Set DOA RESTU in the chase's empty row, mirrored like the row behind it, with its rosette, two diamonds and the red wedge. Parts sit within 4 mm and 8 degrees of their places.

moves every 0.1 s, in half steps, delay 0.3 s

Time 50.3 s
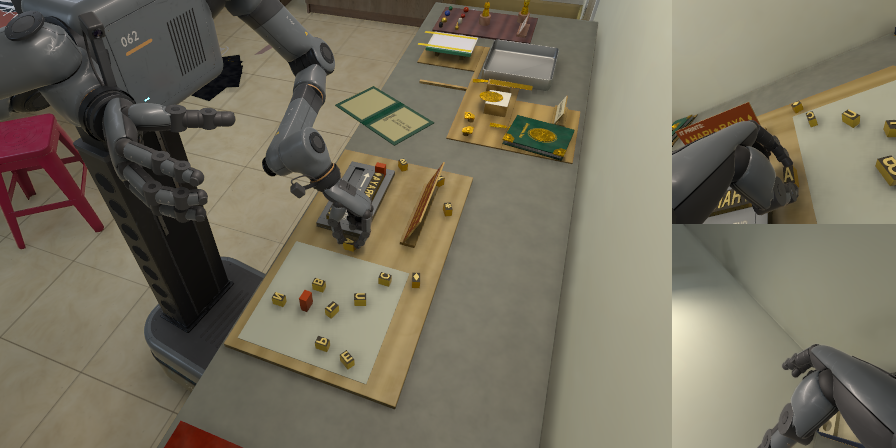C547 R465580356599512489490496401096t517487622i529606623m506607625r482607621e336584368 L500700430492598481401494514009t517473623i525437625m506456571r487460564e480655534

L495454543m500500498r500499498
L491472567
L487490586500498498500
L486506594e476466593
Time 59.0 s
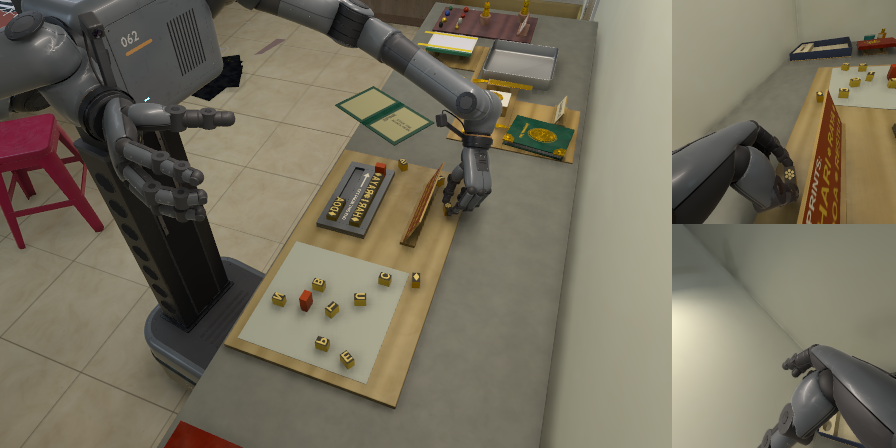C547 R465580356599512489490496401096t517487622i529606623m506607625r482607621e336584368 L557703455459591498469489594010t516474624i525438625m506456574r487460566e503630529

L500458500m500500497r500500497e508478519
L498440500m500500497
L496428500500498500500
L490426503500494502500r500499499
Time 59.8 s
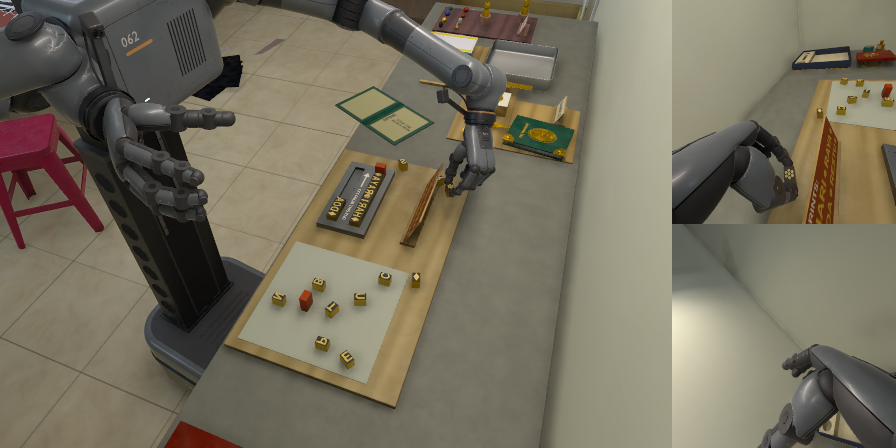C547 R465580356599512489490496401096t517487622i529606623m506607625r482607621e336584368 L556685455459591496465488593009t516472624i525437625m506456569r487459561e504621541

L431482516498464502500e468458574
L429494514498464502500
L429500514500464502500
L429500514500464502500
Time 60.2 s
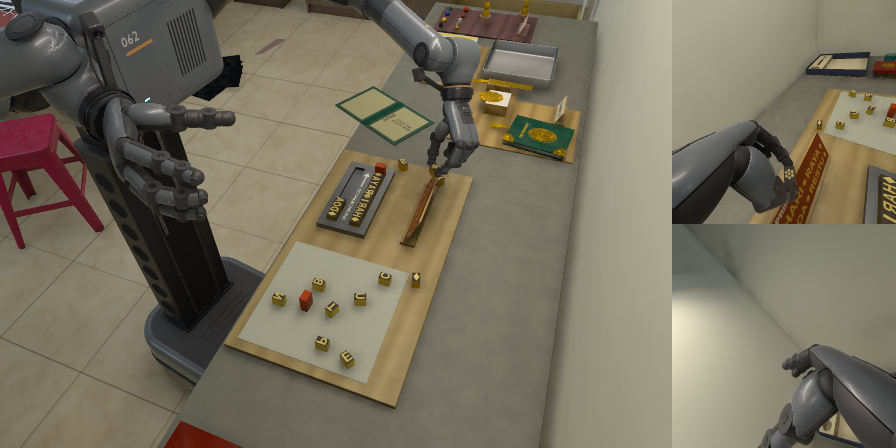C547 R465580356599512489490495401096t517487622i529606623m506607625r482607621e336584368 L544675458462592488445489583009t516472624i525437625m506456569r487459561e498613559

L429502514498464502500
L429504514498464500500
L431510514500464500500
L431520516500464500500
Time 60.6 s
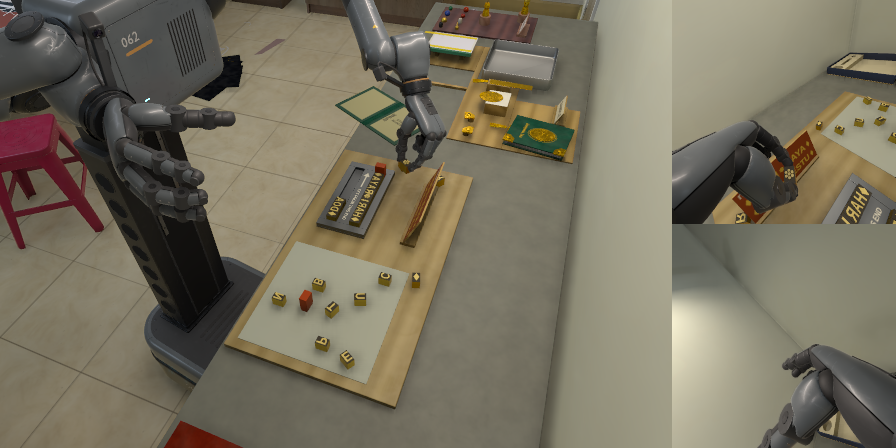C547 R465580356599512489490496401096t517487622i529606623m506607625r482607621e336584368 L527675461467592476423489562009t516472624i525437625m506456569r487459561e490607570

L431534514500464500500
L433544513500464500500
L437552513498466500500
L441558512500468500500
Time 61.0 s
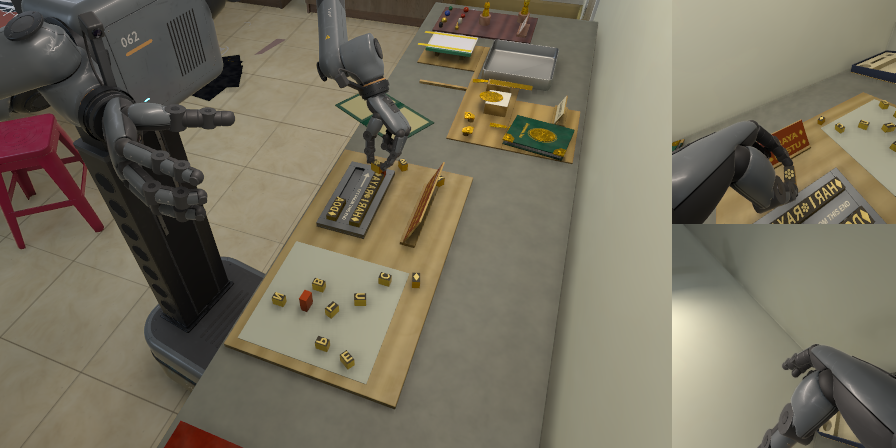C547 R465580356599512489490496401096t517487622i529606623m506607625r482607621e336584368 L513678464474592469410489542009t516472624i525437625m506456569r487459561e481614576

L453554509500476500500
L468542505500484500500
L484530502500492500500
L496518500e496508496
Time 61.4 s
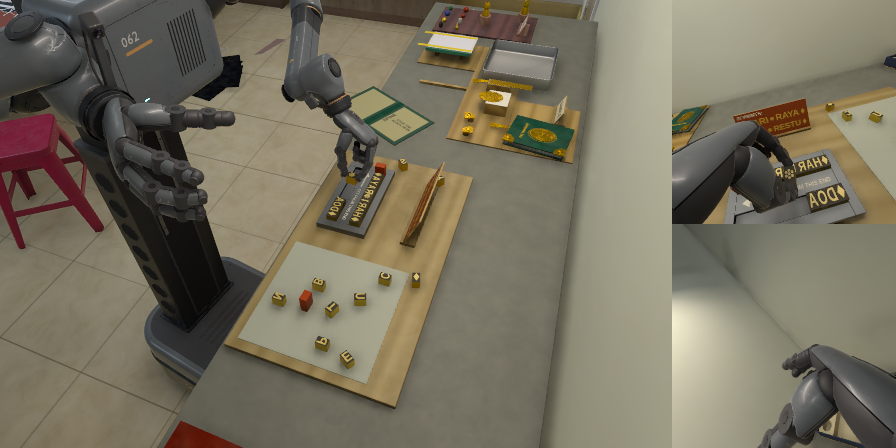C547 R465580356599512489490496401096t517487622i529606623m506607625r482607621e336584368 L499691467483591463402489517009t516472624i525437625m506456569r487459561e469630577

L500510500e504498498
hold
hold
hold
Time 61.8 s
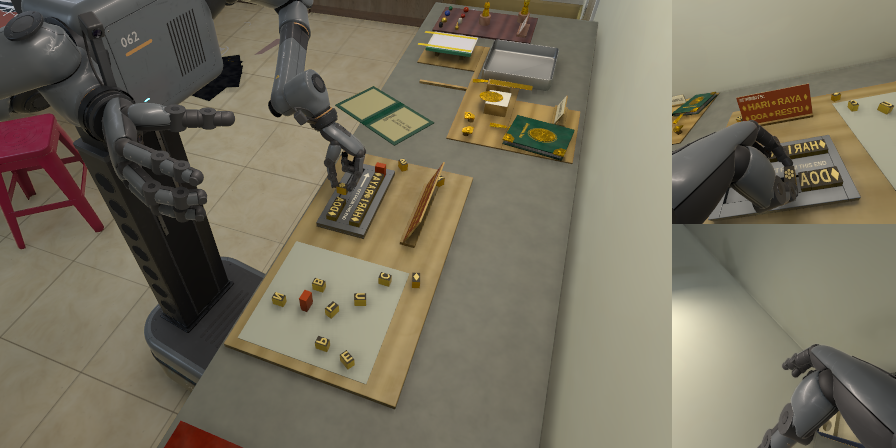C547 R465580356599512489490495401096t517487622i529606623m506607625r482607621e336584368 L497696467485591463401489513009t516472624i525437625m506456569r487459561e467633576

L500502500500496500500
L500506500500492500500
L500514500
L500516500
L498514498
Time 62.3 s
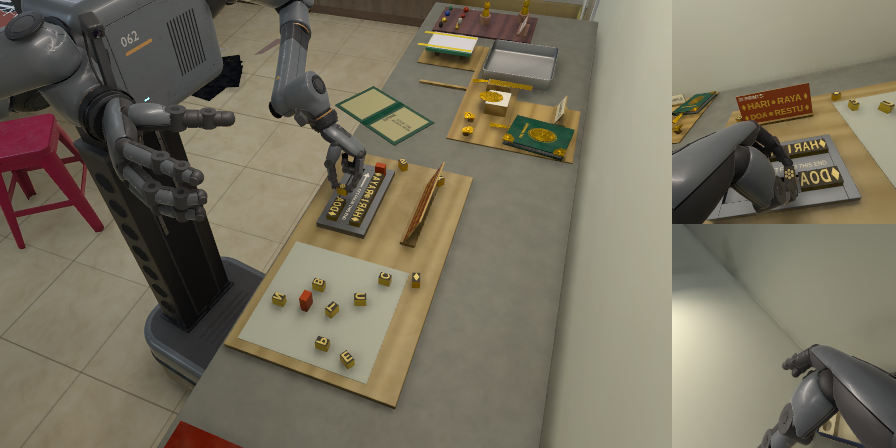C547 R465580356599512489490496401096t517487622i529606623m506607625r482607621e336584368 L497696467485591462401489512009t516472624i525437625m506456569r487459561e466635576

L500512500
L500510500
L500508500
hold
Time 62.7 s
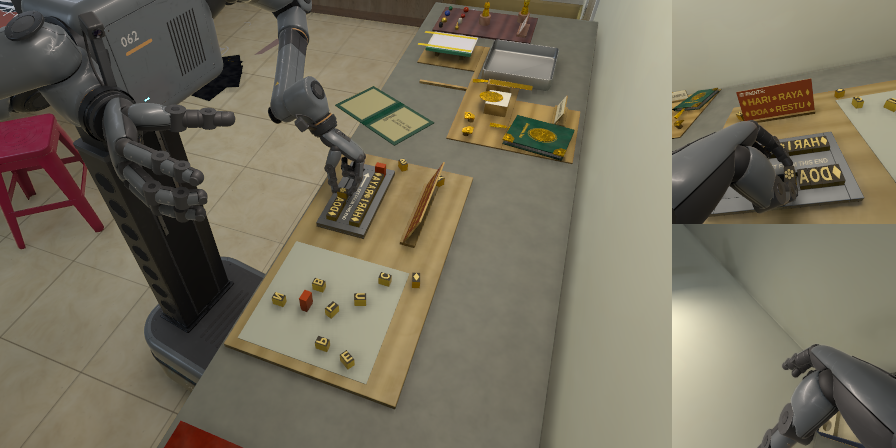C547 R465580356599512489490496401096t517487622i529606623m506607625r482607621e336584368 L497700466486591462401489510009t516472624i525437625m506456569r487459561e465637575

hold
hold
L500502498498500498500
L498506496
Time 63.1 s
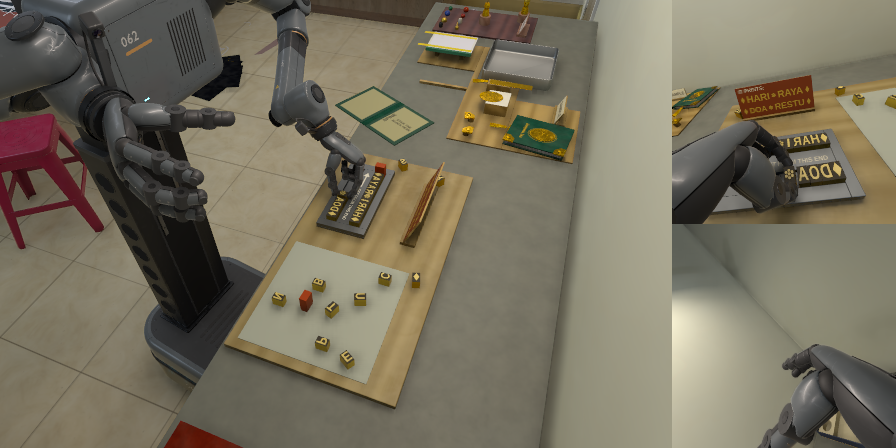C547 R465580356599512489490496401096t517487622i529606623m506607625r482607621e336584368 L497701466486591462401489510009t516472624i525437625m506456569r487459561e465637575

hold
L500502498t502495499i500505499m500500499
Lt501498500i500502500m500500499
Lt500501500i500499500m500500501
Lt500501500m500500501
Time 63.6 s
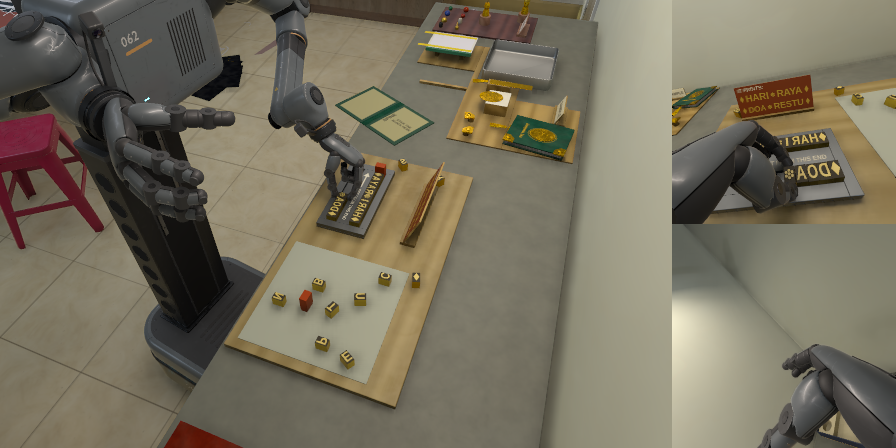C547 R465580356599512489490496401096t517487622i529606623m506607625r482607621e336584368 L496702466487591461401490510009t516472624i525437625m506456569r487459561e464638575

Lt500502500i500498500
Lt500502500i500497500
Lt500503500i500496500
Lt500502500i500496500
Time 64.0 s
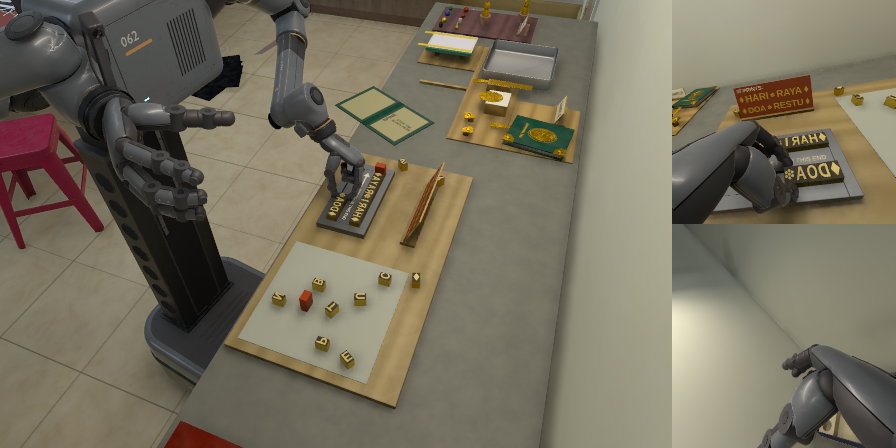C547 R465580356599512489490496401096t517487622i529606623m506607625r482607621e336584368 L496702466487591461401490510011t516474624i525436625m506456569r487459561e464638575

Lt500501500i500496500
hold
hold
L500496502
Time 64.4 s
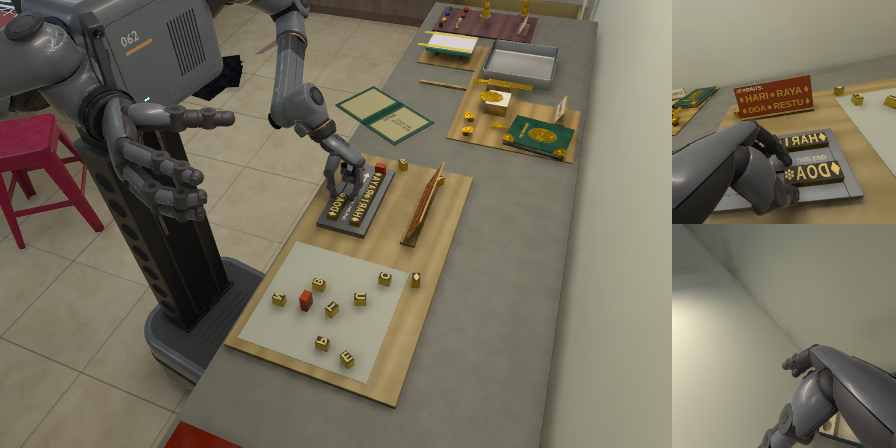C547 R465580356599512489490496401096t517487622i529606623m506607625r482607621e336584368 L496702466487591461401490510015t516477624i525433625m506456569r487459561e464638575

L502488504
L509474509500502500500t500499500m500500502r500500502
L520464516500504500500i500501500m500500504r500501504
L535456522502508500500m500500504r500501505e532438521
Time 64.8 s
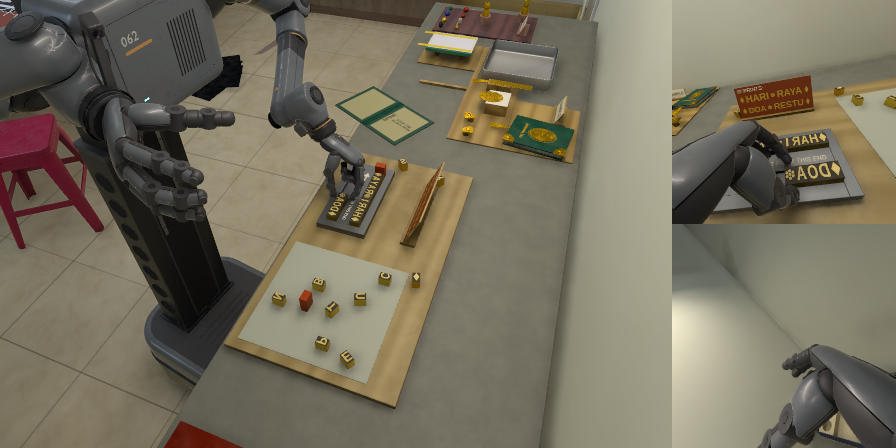C547 R465580356599512489490496401096t517487622i529606623m506607625r482607621e336584368 L497701466487591461401490510017t516477624i526431625m506456569r487459561e464637575

L551450525504514498500t501499500m500500503
L567448525504518498500m500500502r500500502
L579448526506522497500
L585446527506524497500r500500501
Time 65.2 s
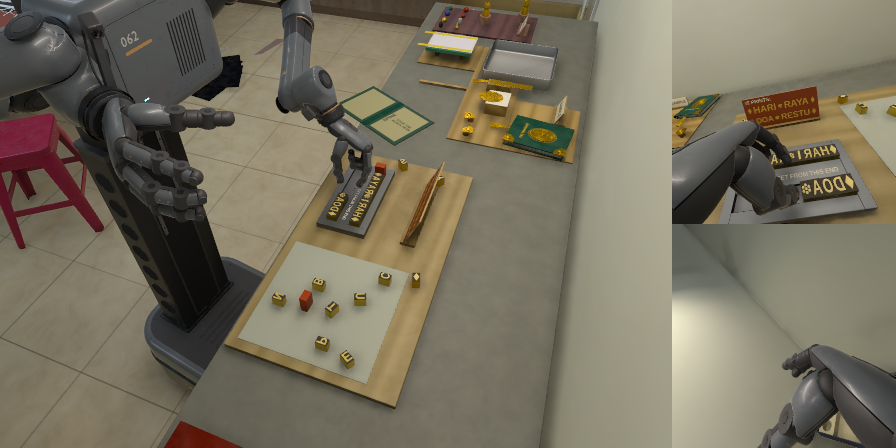C547 R465580356599512489490496401096t517487622i529606623m506607625r482607621e336584368 L504691471485592463402491516015t516476624i525432625m506457573r487460565e470625579

L585446527506524497500
L585450525506522497500m500500501
L585456523504522498500
L585472519504522498500
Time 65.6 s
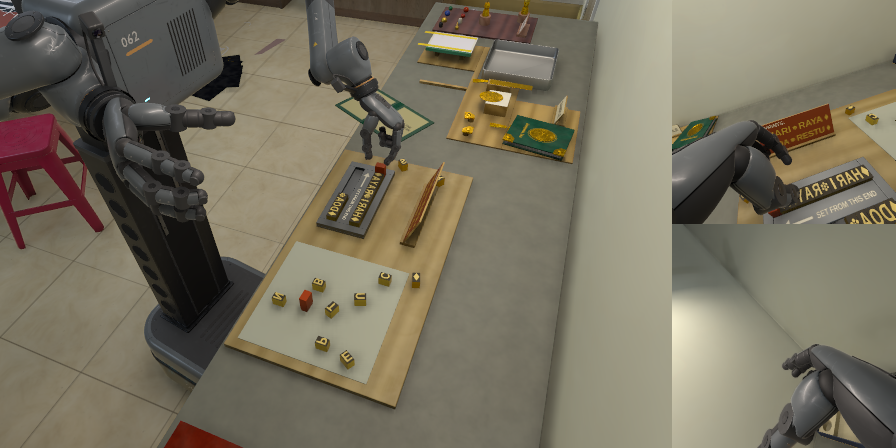C547 R465580356599512489490496401096t517487622i529606623m506607625r482607621e336584368 L522680477481594470406491533015t517475624i525432625m506457574r487460567e479602580

L582492515506524495500
L575512508506524495500
L571528502504522496500
L564540499504522496500
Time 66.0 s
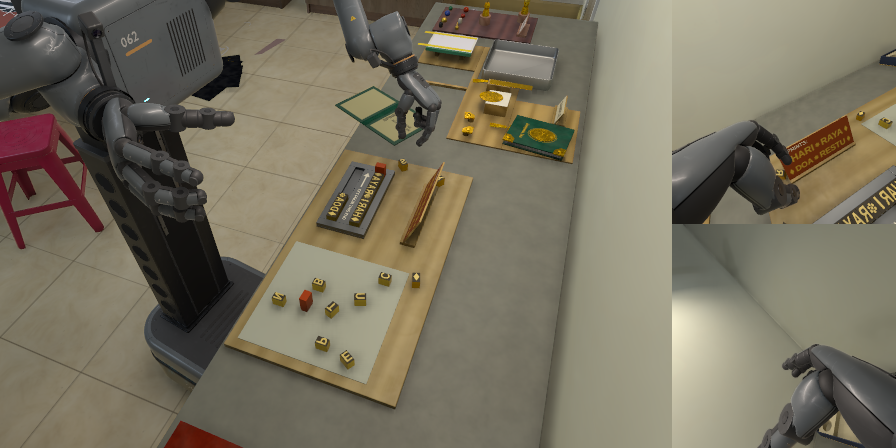C547 R465580356599512489490496401096t517487622i529606623m506607625r482607621e336584368 L543674482479595478414492550015t517475624i525432625m506457575r487460567e484594576

L554548498504520496500
L536552496504514496500
L522552496502510498500
L506550495502506498500
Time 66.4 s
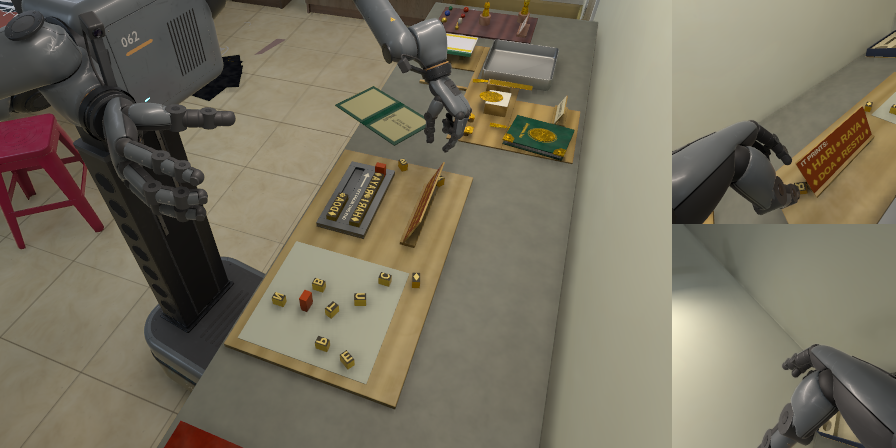C547 R465580356599512489490496401096t517487622i529606623m506607625r482607621e336584368 L555682482478596483422493562015t517475624i525432625m506457575r487460567e490605570

L497546494
L491540495
L493530495
L496520496
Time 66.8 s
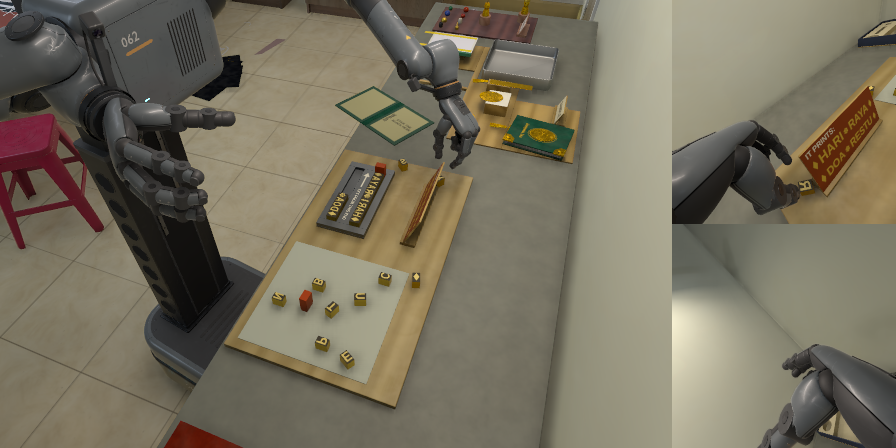C547 R465580356599512489490496401096t517487622i529606623m506607625r482607621e336584368 L557694480478596485425493566015t517475624i525432625m506457575r487460567e492613566

L496512498
hold
hold
L500500500
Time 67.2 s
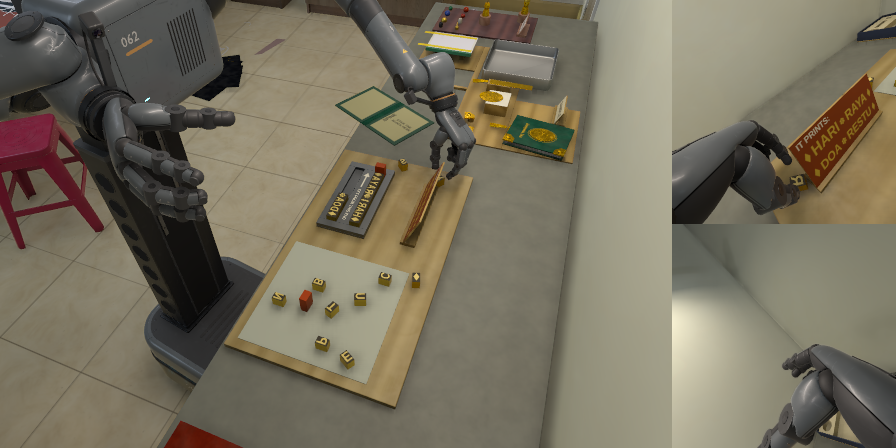C547 R465580356599512489490496401096t517487622i529606623m506607625r482607621e336584368 L556698480478596485425493566015t517475624i525432625m506457575r487460567e492616565

hold
L500502500
L498510502
L496518502
L496522500502500502500
L496522496
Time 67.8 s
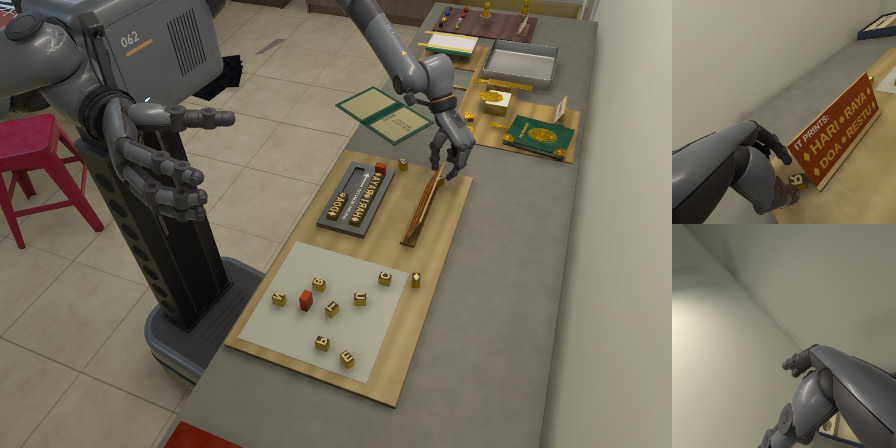C547 R465580356599512489490496401096t517487622i529606623m506607625r482607621e336584368 L556700480478596485425493566015t517475624i525432625m506457575r487460567e492617565

L496516496
L498512498
hold
hold
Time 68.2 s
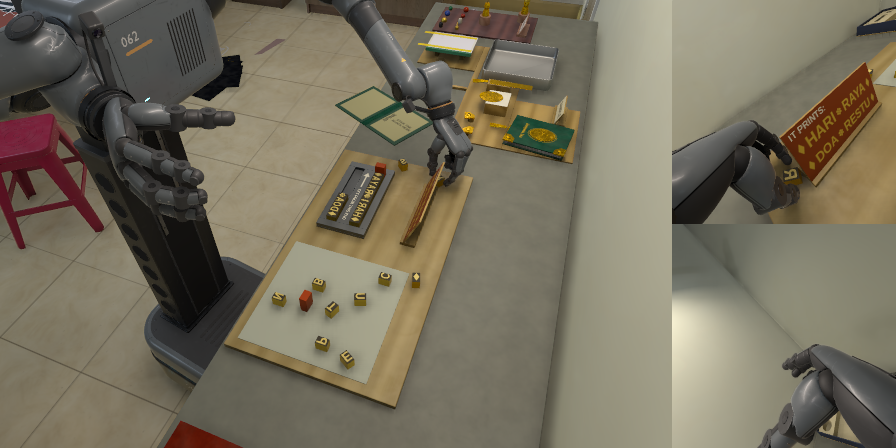C547 R465580356599512489490496401096t517487622i529606623m506607625r482607621e336584368 L555703480477596486425492566015t517475624i525432625m506457575r487460567e492619563

L500500500t500496500i500503500
Lt500494500i500506500
hold
Lt500494500i500506500
Lt500495500i500506500
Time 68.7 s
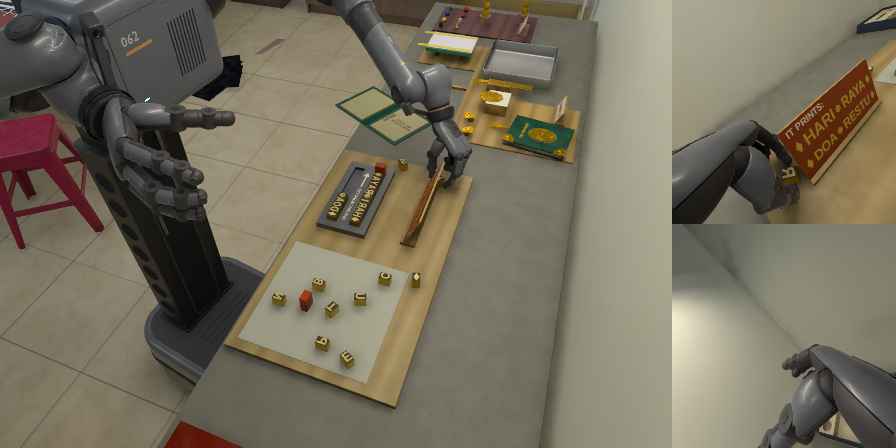C547 R465580356599512489490496401096t517487622i529606623m506607625r482607621e336584368 L555704479478596486425492566010t517472624i525434625m506457575r487460567e492620563

Lt500495500i500506500
Lt500498499i500503499
Lt501495498i500505498m500500498r500500498
L500498500m500500497r500500497
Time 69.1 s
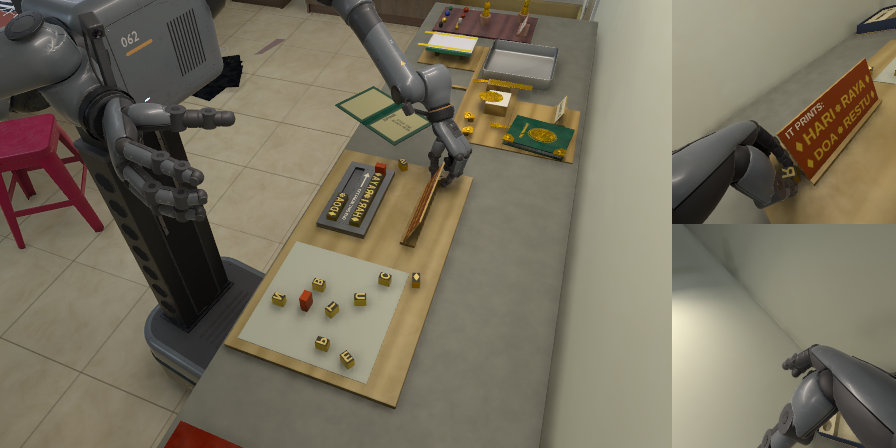C547 R465580356599512489490496401096t517487622i529606623m506607625r482607621e336584368 L555704479478596486425492566003t517468624i525439626m506457575r487460567e492620563

L502490502t501492498i500507498
L504476504m500500497r500500497
L509456507
L513438509t501494499m500500497r500499498
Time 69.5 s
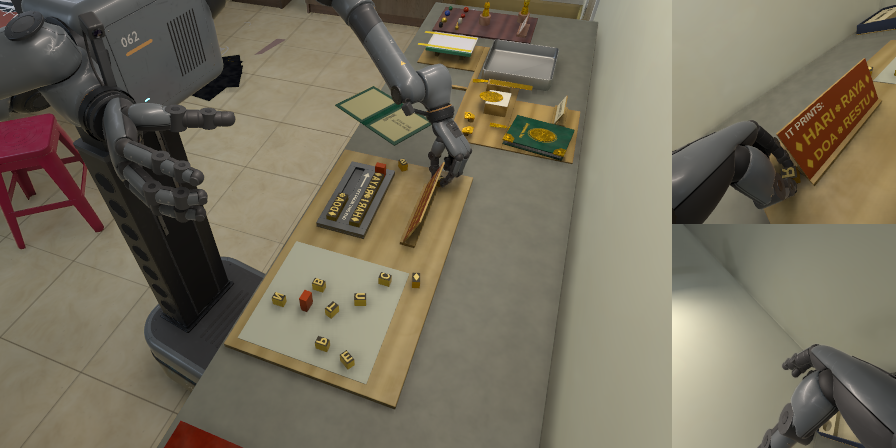C547 R465580356599512489490496401096t517487622i529606623m506607625r482607621e336584368 L555704479477596486425492566003t517467624i525440625m506457573r487460565e492619563

L513428509500504500500e507452509
L511426509500510500500
L503434506500518500500
L494448501500528500500
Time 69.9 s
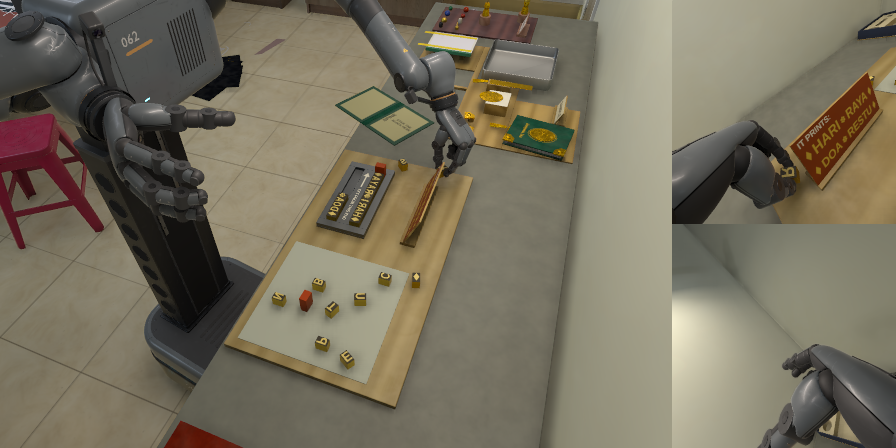C547 R465580356599512489490495401096t517487622i529606623m506607625r482607621e336584368 L557692481478596486426492566002t516467624i525440625m506456569r487459562e493612566

L485466494498534500500
L481484492500536500500
L477494490500538500500
L477498490500538502500
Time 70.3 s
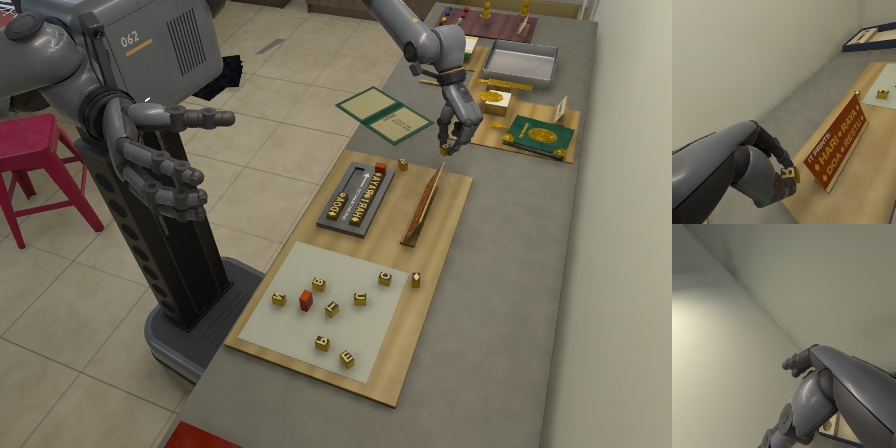C547 R465580356599512489490495401096t517487622i529606623m506607625r482607621e336584368 L556680482476597490439493579002t516467624i525440625m506457569r487459562e493606566

L475500489500538502500
L475500489500538500500
L475500489500536500500t503493498m500499499r500500499
L477500490500536500500
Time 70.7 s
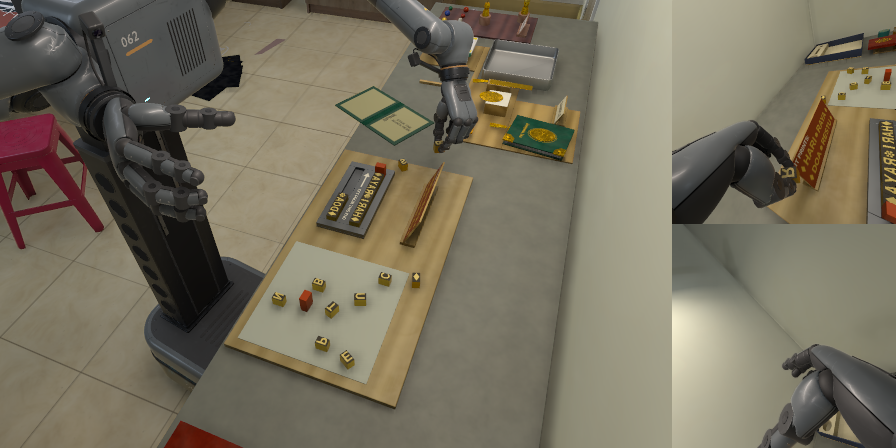C547 R465580356599512489490496401096t517487622i529606623m506607625r482607621e336584368 L552679480474596497461493592002t516467624i525440625m506457569r487459562e495609564

L475500491500538500500
L475500489500538500500
L475500489500538500500
L473500489500538500500
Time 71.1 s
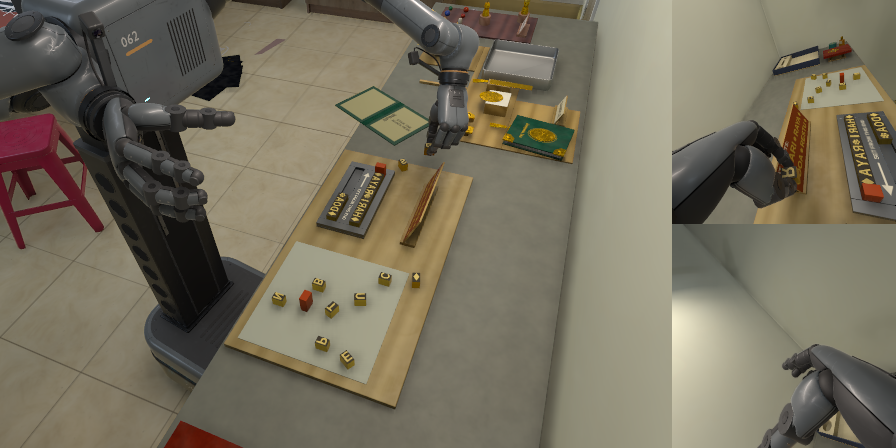C547 R465580356599512489490496401096t517487622i529606623m506607625r482607621e336584368 L546679478474596504489493599002t517467624i525440625m506456568r487459561e497612560

L473506491500536500500
L473516491500536502500e511512475
L473530489500538502500e511516471
L475542489500538500500
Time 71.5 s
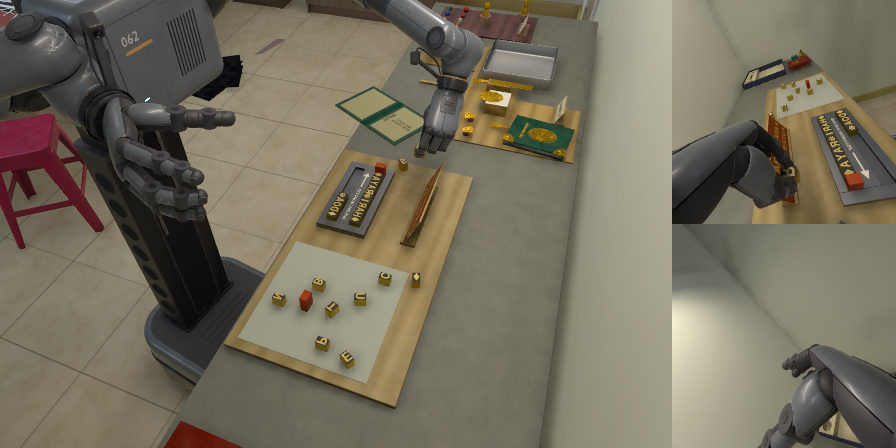C547 R465580356599512489490496401096t517487622i529606623m506607625r482607621e336584368 L541680476476597511518493598002t517467624i525440625m506456568r487459561e499615555

L475554491500536500500
L475560491500532500500
L479556492500526500500
L485544496500518500500
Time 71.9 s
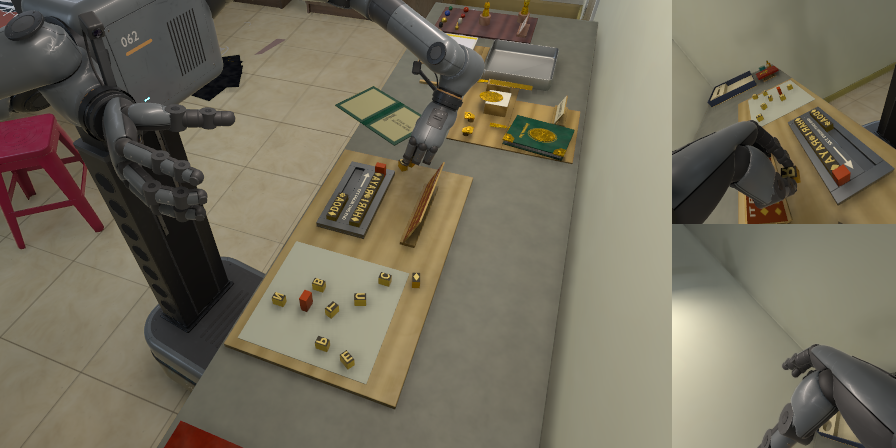C547 R465580356599512489490496401096t517487622i529606623m506607625r482607621e336584368 L535687474480596517545494589003t517467624i525440625m506456568r487459561e501620548

L494530499
L498518500500502498500
L498508500
hold
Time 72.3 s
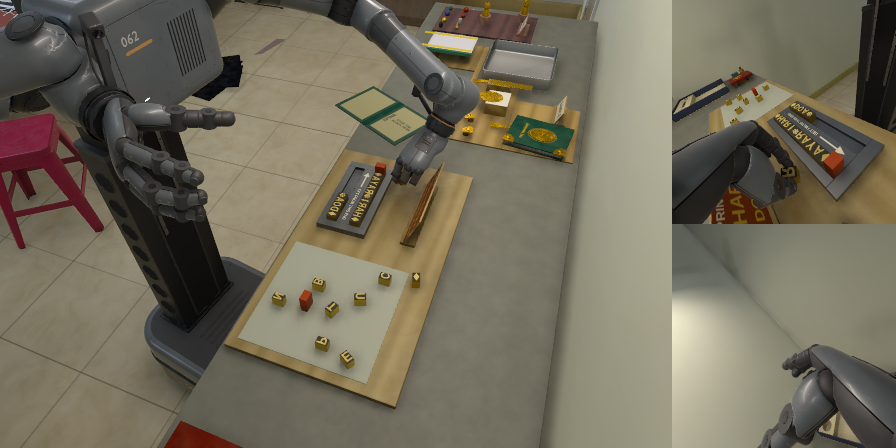C547 R465580356599512489490496401096t517487622i529606623m506607625r482607621e336584368 L531699472482596520560494580003t517467624i525440625m506456568r487459561e502625543

hold
hold
L504508500502496502500
L506516501502490504500
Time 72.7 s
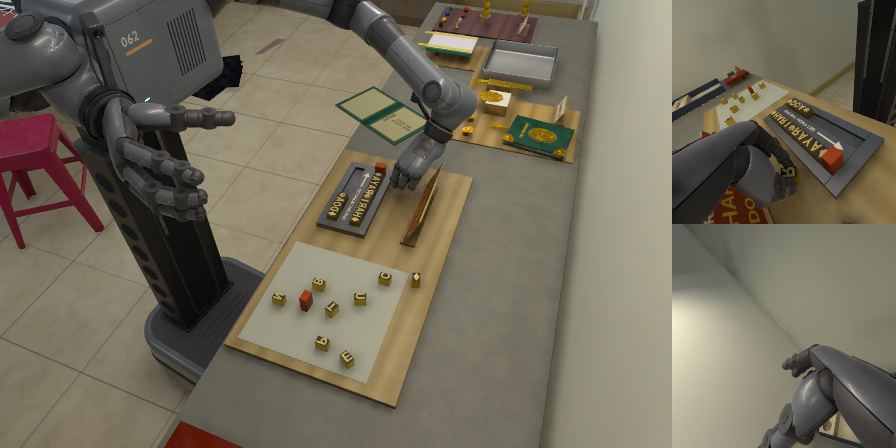C547 R465580356599512489490496401096t517487622i529606623m506607625r482607621e336584368 L531700473483596520560493580003t517467624i525440625m506456568r487459561e501626543

L504516502
L500512500
hold
L500504500t501495499i500506498
L500502500t500498500i500502500
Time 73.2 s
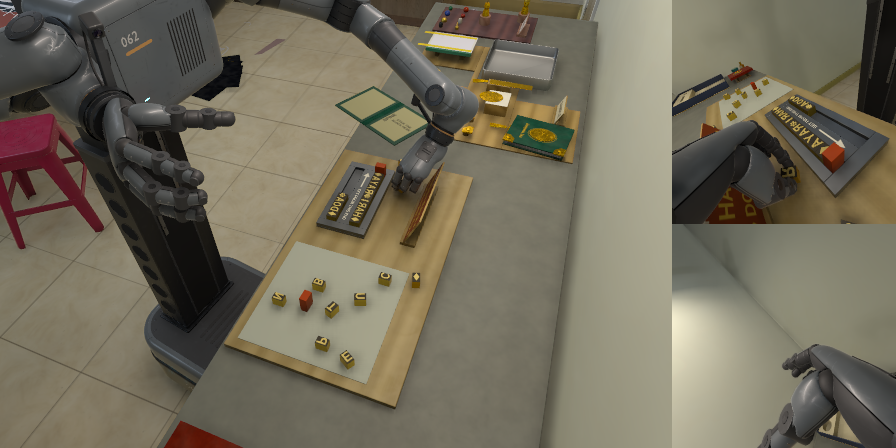C547 R465580356599512489490496401096t517487622i529606623m506607625r482607621e336584368 L532703473481596521556494582003t517467624i525440625m506456568r487459561e501627542

Lt500501500i500499500
Lt500501500i500499500
Lt500502500i500498500
Lt500502500i500498500
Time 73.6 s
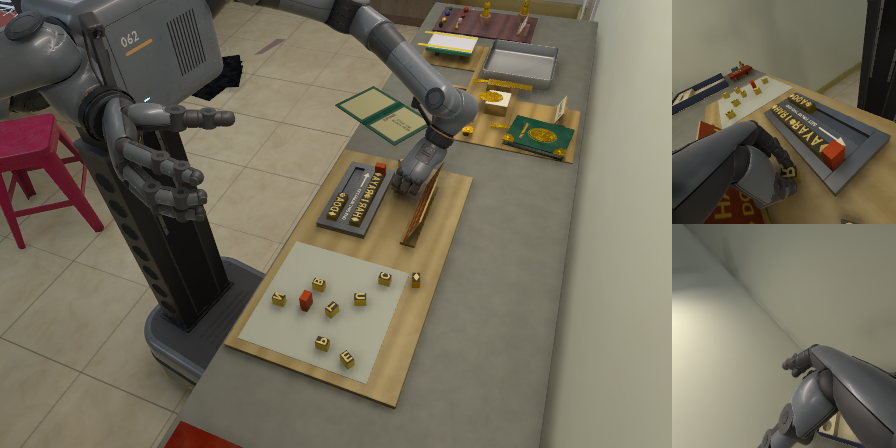C547 R465580356599512489490496401096t517487622i529606623m506607625r482607621e336584368 L532704473481596521556494582004t517468624i525440626m506456568r487459561e501628542

Lt500505500i500494500m500500501r500500501
Lm500501504r500501503
Li500497499m500501505r500501504
Lm500500505r500500504
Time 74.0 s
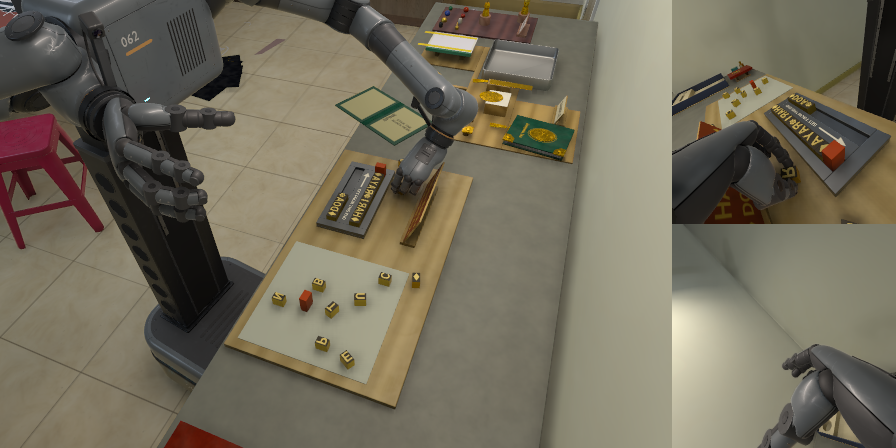C547 R465580356599512489490496401096t517487622i529606623m506607625r482607621e336584368 L532704473481596521556494582008t517471624i525436626m506456568r487459561e501628542

Lr500500503
hold
L500498500m500500501r500500501
L500488500500498500500
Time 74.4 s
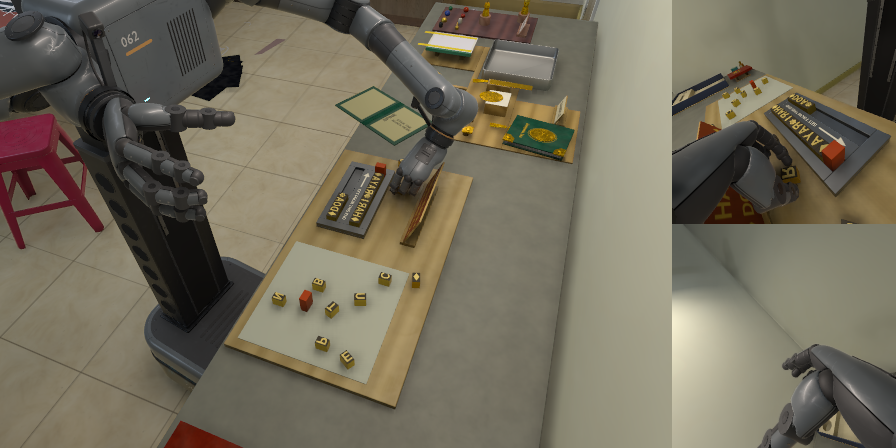C547 R465580356599512489490496401096t517487622i529606623m506607625r482607621e336584368 L532704473481596521556494582012t516474624i525434625m506456574r487460566e501628542

L500476500500496500500
L500464502500488500500
L500454502502480498500t500502499i500498500e498472534
L500464502502472498500e496472537
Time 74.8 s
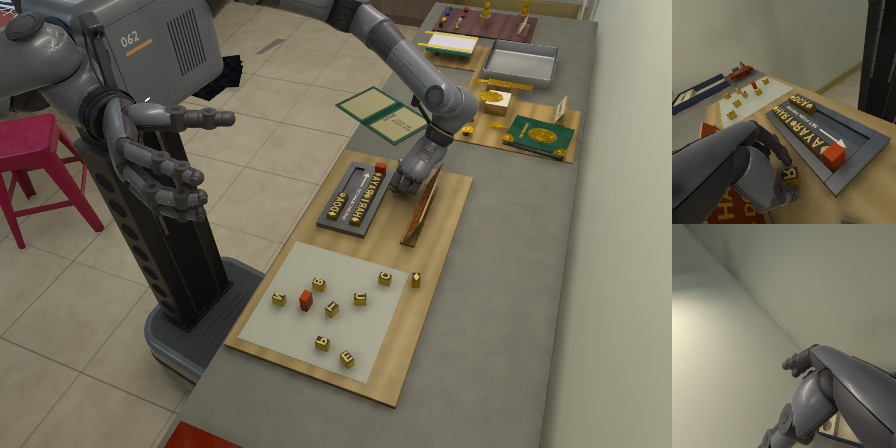C547 R465580356599512489490496401096t517487622i529606623m506607625r482607621e336584368 L532700473480596520554493584012t516474624i525434625m506456575r487460566e501626543

L500480502502466498500
L502494504502462498500t500501500
L502498504502462496500
L500500502502464496500
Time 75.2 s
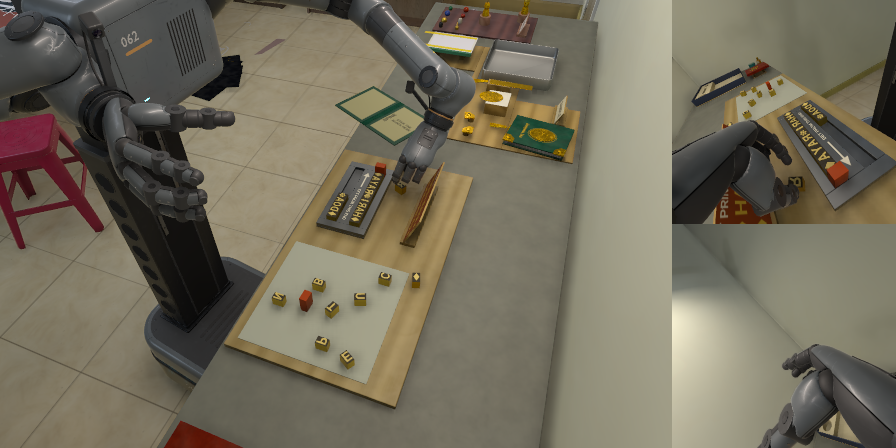C547 R465580356599512489490496401096t517487622i529606623m506607625r482607621e336584368 L532694473478596518537491592015t516475623i525432625m506456575r487460566e500621551

L500498502500462498500
L500500502502462498500
L500500504502464498500
L500500502502464498500
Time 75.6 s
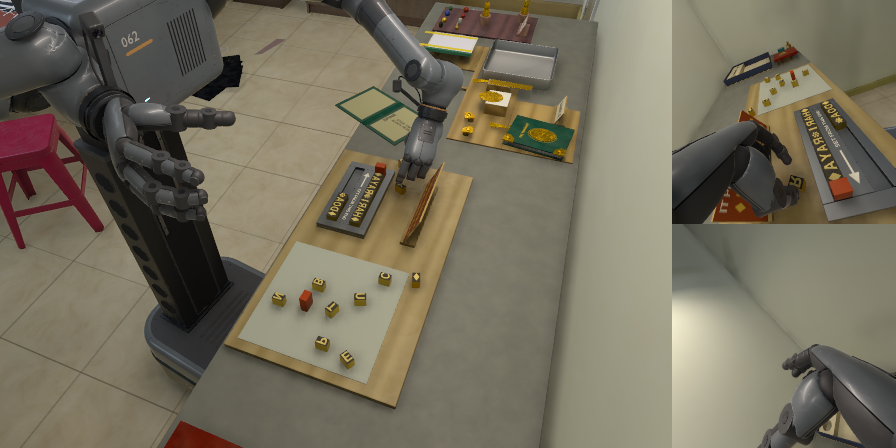C547 R465580356599512489490496401096t517487622i529606623m506607625r482607621e336584368 L532694473476596512509490599016t516476623i525432625m506456575r487460566e497619558

L500500502504462496500
L498500504504462498500
L500500502502464498500
L500500502502464498500
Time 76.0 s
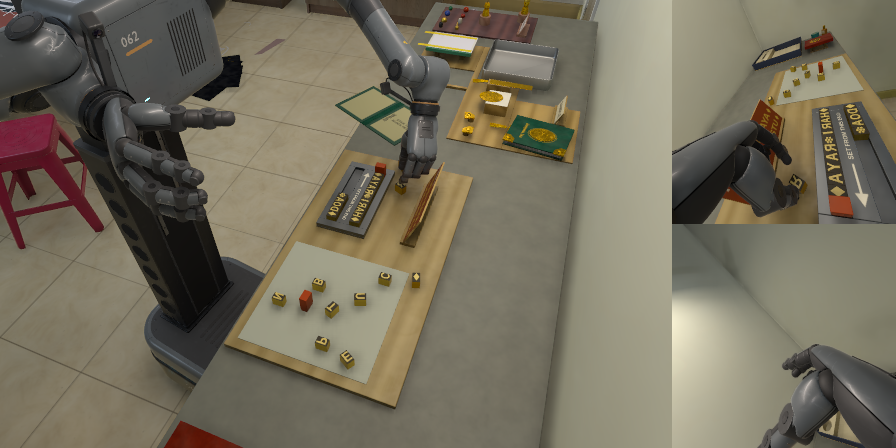C547 R465580356599512489490496401096t517487622i529606623m506607625r482607621e336584368 L532694474476597507477487596016t516476623i525432625m506456575r487460566e494615563

L500500502504462500500
L498500504504462500500
L498500502504462498500
L498500502504462500500
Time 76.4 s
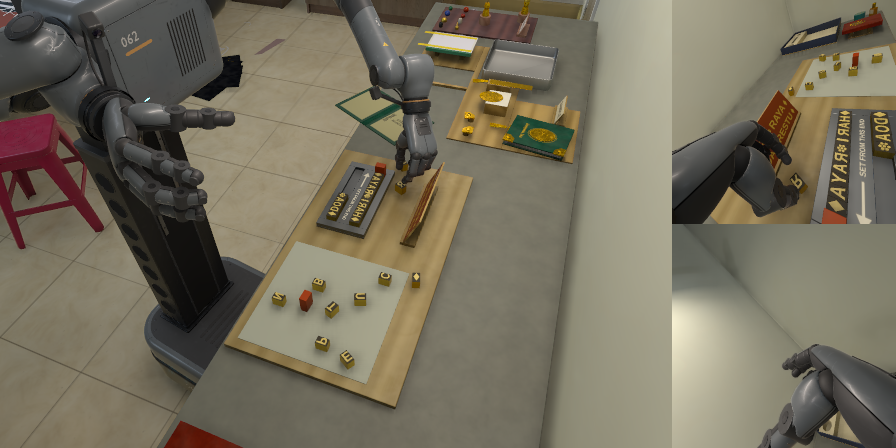C547 R465580356599512489490496401096t517487622i529606623m506607625r482607621e336584368 L532694474476597503451485586016t516476623i525432625m506456575r487460566e491613567

L498502502502464500500
L500508502502468500500e490514505
L500514502502474500500e494514501
L500514500502484500500
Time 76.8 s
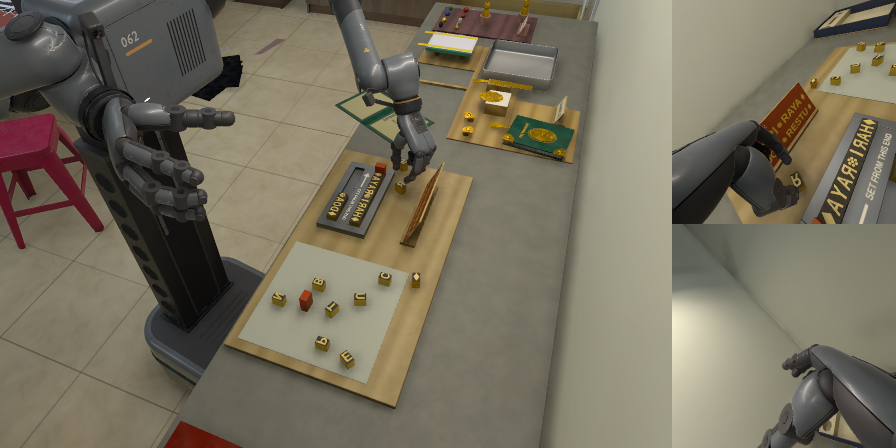C547 R465580356599512489490496401096t517487622i529606623m506607625r482607621e336584368 L532694474476597498429484569016t516476623i525432625m506456575r487460566e488615569

L498510500502492500500
L498506500
L500502500
hold
